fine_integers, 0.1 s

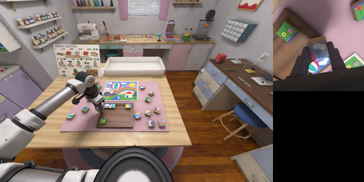R 616 209 82, 0 1 -100, 61 79 1, 35. Base. Camera 251 -5 580, 70 -5 -71, -7 -100 0
61551,20891,8233,-10162,-29709,-110,3509,0,0,0

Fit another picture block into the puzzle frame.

61926,18675,7847,-4131,-31127,50,3009,-7,5,0
